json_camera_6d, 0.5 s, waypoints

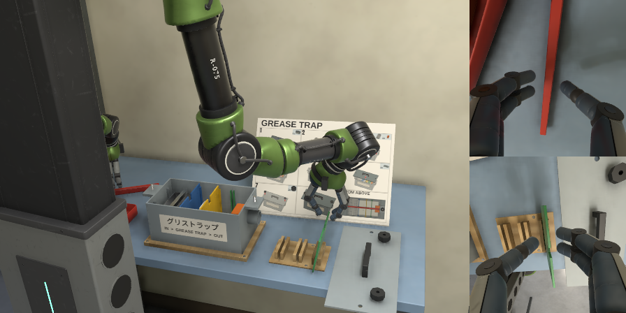R 241 144 1317, 7 84 54, 94 13 -32, 23, tips 0 -20 146, 12 19 146, -12 19 147. L -408 86 1733, 7 94 35, -17 -33 93, 32, tips 0 25 146, 12 -24 146, -12 -24 147. Base. Camera 831, -6 -91 -42
{"right": {"position": [0.241, 0.144, 1.317], "rotation": [0.338, -0.530, 0.777, 0.938, 0.126, -0.322], "gripper": 0.023, "thumb": [0.000, -0.020, 0.146], "index": [0.012, 0.019, 0.146], "middle": [-0.012, 0.019, 0.147]}, "left": {"position": [-0.408, 0.086, 1.733], "rotation": [-0.982, 0.129, -0.135, -0.171, -0.330, 0.929], "gripper": 0.032, "thumb": [0.000, 0.025, 0.146], "index": [0.012, -0.024, 0.146], "middle": [-0.012, -0.024, 0.147]}, "base": [0.000, 0.000, 0.000]}

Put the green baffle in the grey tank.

{"right": {"position": [0.242, 0.172, 1.329], "rotation": [0.337, -0.529, 0.779, 0.938, 0.118, -0.327], "gripper": 0.007, "thumb": [0.000, -0.011, 0.146], "index": [0.012, 0.013, 0.146], "middle": [-0.012, 0.011, 0.147]}, "left": {"position": [-0.407, 0.085, 1.733], "rotation": [-0.982, 0.129, -0.135, -0.171, -0.329, 0.929], "gripper": 0.032, "thumb": [0.000, 0.025, 0.146], "index": [0.012, -0.024, 0.146], "middle": [-0.012, -0.024, 0.146]}, "base": [0.000, 0.000, 0.000]}
